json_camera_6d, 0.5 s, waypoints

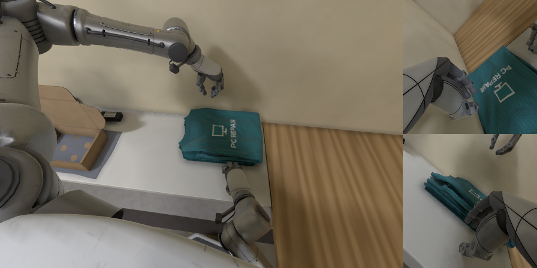R 102 177 680, -4 25 97, -10 -97 24, 42, tips 14 22 134, 25 80 136, 6 80 135, -11 80 131. L 29 -159 665, -3 47 88, -99 -11 3, 15, tips 16 -35 134, 25 -66 135, 7 -66 135, -11 -66 132. Base. Head 20 53. Camera 694, 0 -60 -80
{"right": {"position": [0.102, 0.177, 0.680], "rotation": [-0.995, 0.084, -0.058, -0.096, -0.965, 0.243], "gripper": 0.042, "thumb": [0.014, 0.022, 0.134], "index": [0.025, 0.080, 0.136], "middle": [0.006, 0.080, 0.135], "ring": [-0.011, 0.080, 0.131]}, "left": {"position": [0.029, -0.159, 0.665], "rotation": [-0.112, 0.874, -0.473, -0.993, -0.111, 0.031], "gripper": 0.015, "thumb": [0.016, -0.035, 0.134], "index": [0.025, -0.066, 0.135], "middle": [0.007, -0.066, 0.135], "ring": [-0.011, -0.066, 0.132]}, "base": [0.000, 0.000, 0.000], "head": [0.353, 0.921]}

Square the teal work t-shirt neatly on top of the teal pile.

{"right": {"position": [0.096, 0.174, 0.684], "rotation": [-0.998, 0.049, -0.031, -0.056, -0.967, 0.247], "gripper": 0.059, "thumb": [0.012, 0.014, 0.134], "index": [0.025, 0.088, 0.136], "middle": [0.006, 0.088, 0.135], "ring": [-0.011, 0.089, 0.131]}, "left": {"position": [0.017, -0.100, 0.677], "rotation": [-0.119, 0.848, -0.516, -0.993, -0.104, 0.057], "gripper": 0.007, "thumb": [0.016, -0.043, 0.133], "index": [0.024, -0.063, 0.134], "middle": [0.007, -0.063, 0.134], "ring": [-0.011, -0.065, 0.132]}, "base": [0.000, 0.000, 0.000], "head": [0.356, 0.920]}
